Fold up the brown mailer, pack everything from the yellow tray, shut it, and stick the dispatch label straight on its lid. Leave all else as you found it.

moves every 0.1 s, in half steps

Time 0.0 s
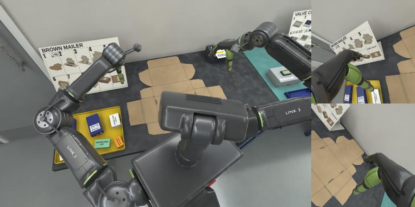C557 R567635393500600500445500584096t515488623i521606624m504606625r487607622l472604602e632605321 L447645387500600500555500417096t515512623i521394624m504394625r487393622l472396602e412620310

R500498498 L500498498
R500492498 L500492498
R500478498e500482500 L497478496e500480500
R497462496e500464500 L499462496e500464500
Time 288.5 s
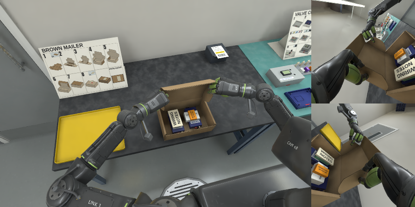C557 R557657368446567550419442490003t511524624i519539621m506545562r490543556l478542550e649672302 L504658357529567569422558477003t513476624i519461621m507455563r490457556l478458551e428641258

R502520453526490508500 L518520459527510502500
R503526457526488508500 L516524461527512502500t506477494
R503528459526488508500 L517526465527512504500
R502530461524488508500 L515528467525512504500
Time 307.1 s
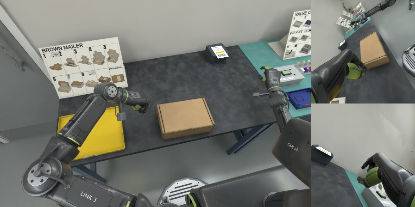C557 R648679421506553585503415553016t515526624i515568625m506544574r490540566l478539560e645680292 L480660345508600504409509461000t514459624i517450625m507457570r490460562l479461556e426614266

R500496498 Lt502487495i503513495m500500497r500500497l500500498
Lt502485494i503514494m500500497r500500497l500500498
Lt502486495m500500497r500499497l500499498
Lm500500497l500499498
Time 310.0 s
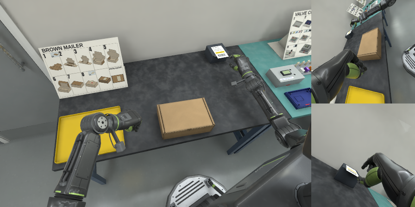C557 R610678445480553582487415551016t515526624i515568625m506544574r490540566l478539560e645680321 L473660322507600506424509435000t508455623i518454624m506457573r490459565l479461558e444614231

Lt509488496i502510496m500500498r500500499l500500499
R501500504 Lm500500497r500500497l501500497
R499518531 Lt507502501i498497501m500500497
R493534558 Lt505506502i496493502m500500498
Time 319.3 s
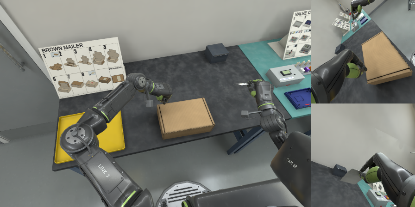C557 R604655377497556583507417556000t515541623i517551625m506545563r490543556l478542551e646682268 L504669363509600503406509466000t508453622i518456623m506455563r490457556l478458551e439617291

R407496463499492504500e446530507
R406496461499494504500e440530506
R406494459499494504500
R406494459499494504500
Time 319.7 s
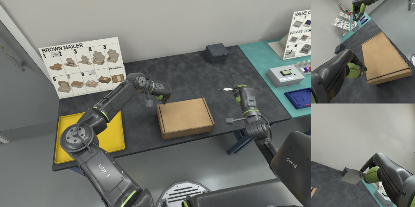C557 R584655368492557582507418557000t516541623i517551625m506545563r490543556l478542551e634688269 L504669363508600503406509466000t508453622i518456623m506455563r490457556l478458551e439617291

R406494459499492504500
R408496460499492504500e431520497
R406496461499494504500e443512509
R405498467500496502500e460502531
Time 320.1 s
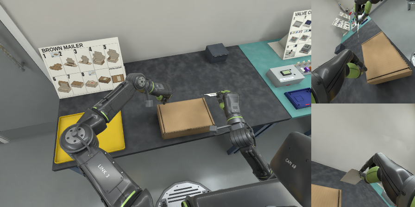C557 R567654361487557581508419558000t516541623i517551625m506545563r490543556l478542551e619692269 L504669363508600503406509466000t508453622i518456623m506455563r490457556l478458551e439617291

R406504473500496500500e470494550
R405508477e469492560
R405510479e454492550
R405510479e433496525
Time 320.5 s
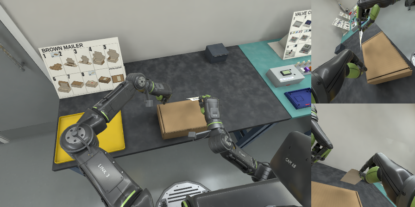C557 R543657356486557581507419559000t516541623i517551625m506545563r490543556l478542551e610691279 L504669363508600503406509466000t508453622i518456623m506455563r490457556l478458551e439617291

R412512480e430500503
R440524481e460502490
R477538482e495506483
R499544480
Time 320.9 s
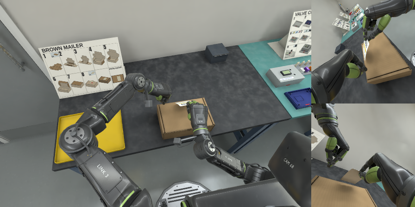C557 R532664352486558580507420559000t516541623i517551625m506545563r490543556l478542551e601691278 L504669363509600503406509466000t508453622i518456623m506455563r490457556l478458551e439617291

R507540479496500501500
R508536476492500499500
R506534475489500498500
R504530477488500498500
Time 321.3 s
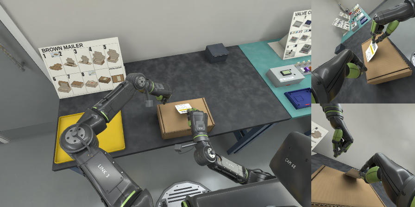C557 R534672348487563577506423564000t516541623i517551625m506545563r490543556l478542551e604693272 L504669363509600503406509466000t508453622i518456623m506455563r490457556l478458551e439617291

R505528479486500498500
R505526483486500498500
R506524485485500496500
R506522485485500496500
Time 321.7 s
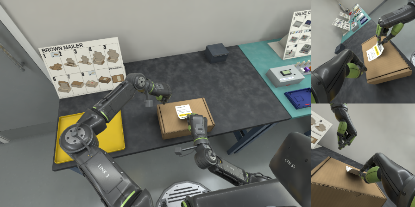C557 R534678344488571570504430572000t516541623i517551625m506545563r490543556l478542551e604694268 L504669363509600503406509466000t508453622i518456623m506455563r490457556l478458551e439617291

R504520487488500498500
R503512491492500499500e502500502
hold
hold
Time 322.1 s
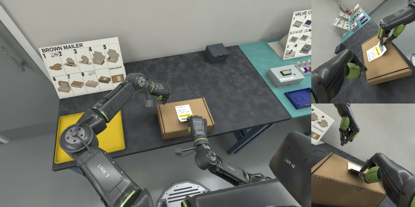C557 R534681343489574566504434575000t516541623i517551625m506545563r490543556l478542551e604694268 L504669363509600503406509466000t508453622i518456623m506455563r490457556l478458551e439617291

hold
hold
hold
L504496499
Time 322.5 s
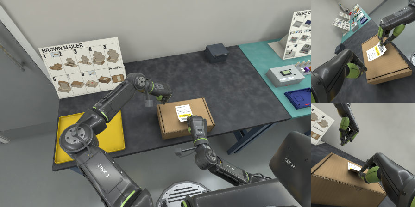C557 R534681343489574566504434575000t516541623i517551625m506545563r490543556l478542551e604694268 L504669363509600503406509466000t508453622i518456623m506455563r490457556l478458551e439617291

hold
hold
hold
L541512503
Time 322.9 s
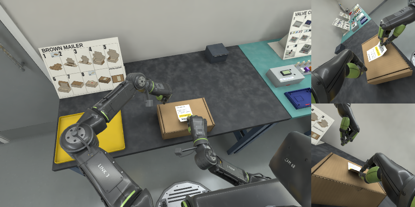C557 R534681343489574566504434575000t516541623i517551625m506545563r490543556l478542551e604694268 L505669363509600503406509466000t508453622i518456623m506455563r490457556l478458551e439617292

L581526509
L601534512e552508546
L595532511e554504544
L572532506
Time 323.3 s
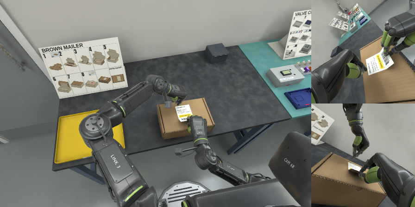C557 R534681343488574566504434575000t516541623i517551625m506545563r490543556l478542551e604694268 L524677366508600503406509466000t508453622i518456623m506455563r490457556l478458551e449619301

L545530505502498500500
L520532501
L506530497
L502516498
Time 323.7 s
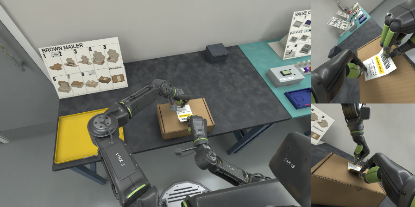C557 R534681343489574566504434575000t516541623i517551625m506545563r490543556l478542551e604694268 L528684366508600503407509465000t508453622i518456623m506455563r490457556l478458551e453623303

L502504498
hold
hold
hold
L502500498
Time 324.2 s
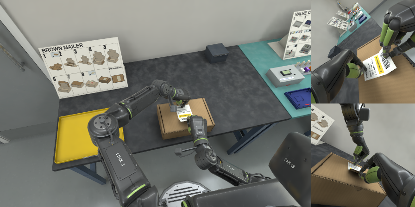C557 R534681343489574566504434575000t516541623i517551625m506545563r490543556l478542551e604694268 L528684366509600503407509465000t508453622i518456623m506455563r490457556l478458551e453623303

L502504498
L504506497
L504506497
L504508489
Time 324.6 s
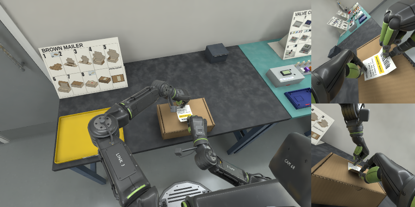C557 R534681343489574566504434575000t516541623i517551625m506545563r490543556l478542551e604694268 L528684366509600504407509465000t508452622i518456623m506455563r490457556l478458551e453624303

L507506479
L507506470
L507506468
L505506471
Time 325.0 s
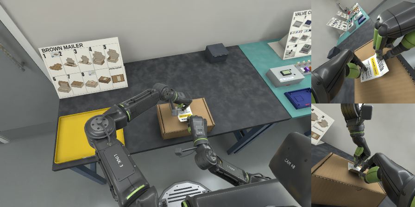C557 R534681343489574566504434575000t516541623i517551625m506545563r490543556l478542551e604694268 L529684362509600504407510465000t507452621i518456623m506455563r490457556l478458551e451623302

L505508471
L505508471
L505508469
hold
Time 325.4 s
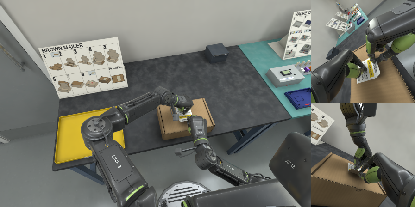C557 R534681343489574566504434575000t516541623i517551625m506545563r490543556l478542551e604694268 L530685357509600504407510465000t508452622i518456623m506455563r490457556l478458551e449622300

hold
hold
Rt501508497i501491496
Rt500503499i500497499
Rt500499500i500501500
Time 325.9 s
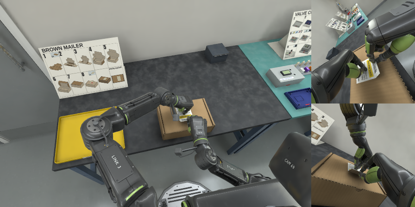C557 R534681343489574566504434575000t516540623i517552625m506545563r490543556l478542551e604694268 L530685357509600504407510465000t508452622i518456623m506455563r490457556l478458551e449622300

Rt500497500i500503500 L503508493
Rt501495500i500505500
Rt500490500i499511500m500498503r500498504l501498502
Rt500489501m500499503l500499503
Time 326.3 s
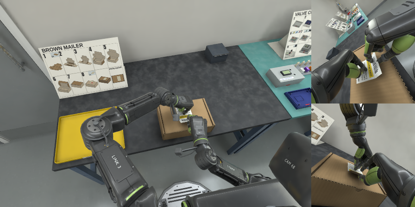C557 R535681343489574566504434575005t515532624i516559625m506544564r490542558l479541552e604694268 L530685357509600504407510465000t508452622i518457623m506455563r490457556l478458551e449622300

R502496498t500490501i499507501m500499507r500498507l500498506
Rt500493500i499503501m500500504r500500504 L501508492
Rr500500504l500500503
Rt501498500m500500502l501500502
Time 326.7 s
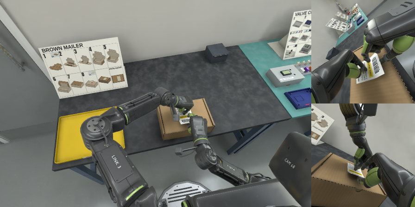C557 R535681343489574566504434575015t515524624i515565626m506544569r490541564l478540558e604694268 L530685357509600504407510465000t508452622i518457623m506455563r490457556l478458551e449622300

Rt501500500r500500502
R501496494t501501500m500500502
R504496485t501502500m500500502r500499501l500500501
R506496473m500500502r500499501
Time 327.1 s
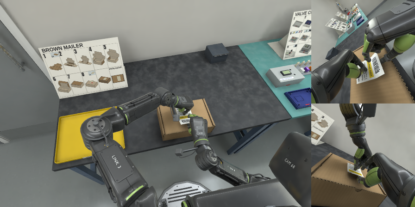C557 R535680341489574566504434575013t516526624i515564626m507543572r490540565l479539559e604694267 L531685356509600503407509465000t508452622i518458622m506455563r490457556l478458551e449622300

R511496468t500502500m500500502
R521494470500496500500m500500502 L500506498
R553492491500482500500t500503500
R587490512498470500500e641474521
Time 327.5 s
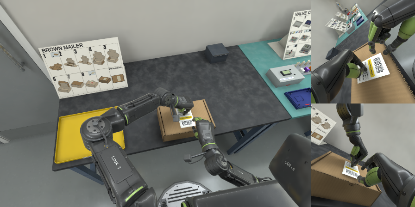C557 R540679337485574565500434575011t516528624i515564626m507543574r490540566l479539560e612694264 L530685356509600504407510465000t508452622i518457623m506455563r490457556l478458551e449622300

R604486531498468500500e666452537
R606486543500470502500t499501500e669430539 L500508498
R602488550500474502500t499500500e662412534 L500508498
R598488553500474500500e651390528
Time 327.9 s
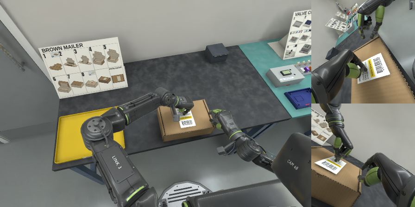C557 R563676346469574559481434573009t515529624i515564626m507543574r490540566l479539560e647680272 L531685356509600504407509465000t508452622i518457623m506455563r490457556l478458551e449622300

R600486552500476500500e636376512
R603488550500478502500e615370497 L500506498
R603488546502478502500e593372489
R594486541502480500500e567388487
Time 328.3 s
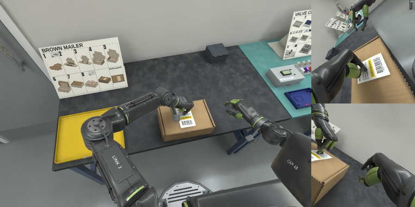C557 R584674356459574553469434568010t515529624i515564626m507543574r490540566l479539560e673653273 L531685356508600504407509465000t508452622i518457622m506455563r490457556l478458551e449622300

R557490523500488500500
R519494507
hold
R498498498
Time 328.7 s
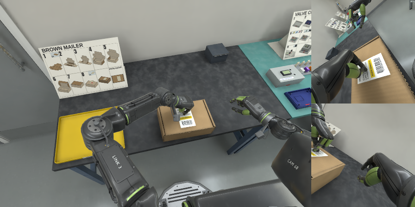C557 R588673358457574551467434567010t515529624i515564626m507543574r490540566l479539560e677645272 L531685356508600504407509465000t508452622i518457623m506455563r490457556l478458551e449622300

L497506494
L500506486
L502506475
L503506467
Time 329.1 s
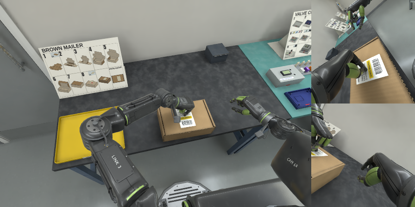C557 R588673359457574551467434567010t515529624i515564626m507543574r490540566l479539560e677645272 L531685354509600504407509465000t508452622i518457623m506455563r490457556l478458551e448621300

L502508465
L503508467
L503506467
L503504469
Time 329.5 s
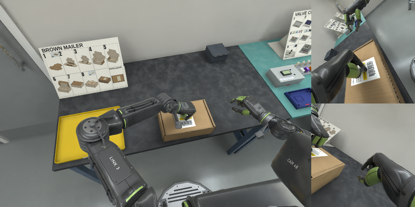C557 R588673358457574551467434567010t515529624i515564626m507543574r490540566l479539560e677645271 L532685348508600504407509465000t507451621i518457623m506455563r490457556l478458551e446620298

L501506469
L501506469
L501506469
L500506478
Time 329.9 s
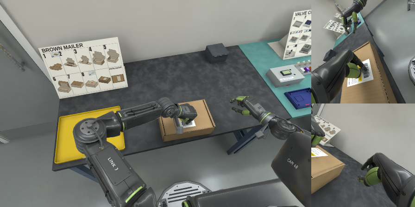C557 R588673358457574551467434567010t515529624i515564626m507543574r490540566l479539560e677645272 L533686343508600504407509465000t507451621i518457623m506455563r490457556l478458551e444619297

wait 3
L499506494
L499508494
hold
L499510494
hold
hold
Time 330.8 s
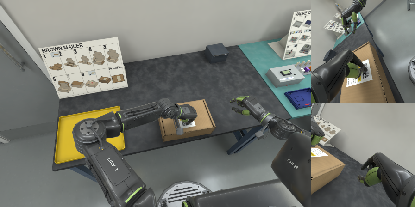C557 R588673358457574551467434567010t515529624i515564626m507543574r490540566l479539560e677645272 L533686343509600504407509465000t507451621i518457623m506455563r490457556l478458551e444619297

L493466497t509496499i501503498m500500501r500500501l500500501
L485436492t508511503i498488503m500500502r500501502l500500503
L459432486500500500500t506528503i497474503m500500506r500502505l501502506
L433450477t506531503i497471503m500500508r500502508
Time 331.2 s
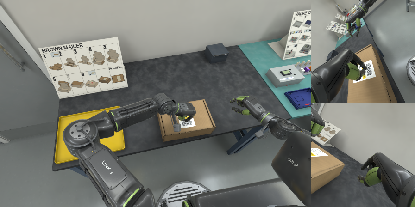C557 R588673359457574551467434567010t515529624i515564626m507543574r490540566l479539560e677645271 L527675341508600503407509465004t512467624i517442625m506455567r490459560l478460555e440615293

L415460474t506527502i497470502l500501503e447486438
L410466472t502512500i499485500m500500502r500501505l500500502
L408468473498500500500m500501503r500500502
L408468473r500500501l500500502
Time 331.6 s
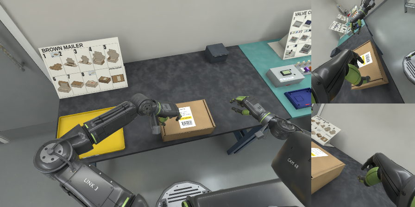C557 R588673358457574551467434567010t515529624i515564626m507543574r490540566l479539560e677645271 L508668335508600503407509465032t515485624i515421625m506456573r490460566l478460558e429613278

L411466474
L410468472
L410468472m500500501l501501501
L415470474
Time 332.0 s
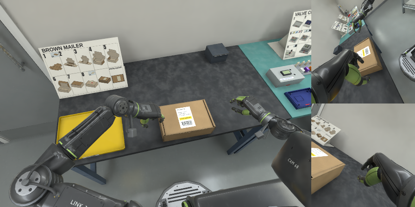C557 R588673358457574551467434567010t515529624i515564626m507543574r490540566l479539560e677645271 L489661329508600503407509465032t515486624i515421625m506456574r490460566l479461560e421613262

L447480484
L481492495
L500498500
hold
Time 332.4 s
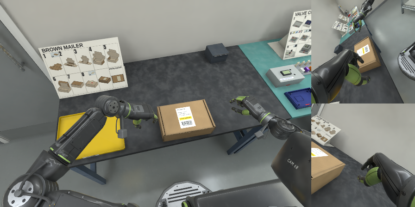C557 R588673359457574551467434567010t515529624i515564626m507543574r490540566l479539560e677645271 L484660328508600503407509465032t515486624i515421625m506456575r490460566l479461560e420613257

hold
hold
hold
L497500496
hold
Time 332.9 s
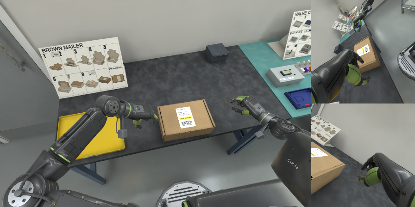C557 R588673358457574551467434567010t515529624i515564626m507543574r490540566l479539560e677645271 L484660328508600503407509465032t515486624i515421625m506456575r490460566l479461560e420613257

hold
R500498498
hold
hold
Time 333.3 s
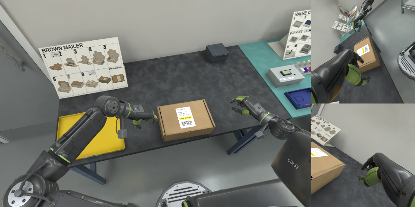C557 R588673358457574551467434567010t515529624i515564626m507543574r490540566l479539560e677645271 L484660328508600503407509465032t515486624i515421625m506456575r490460566l479461560e420613256

hold
hold
hold
hold
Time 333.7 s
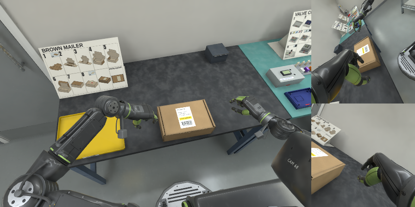C557 R588673358457574551467434567010t515529624i515564626m507543574r490540566l479539560e677645271 L484660328508600503407509465032t515486624i515421625m506456575r490460566l479461560e420613256

done
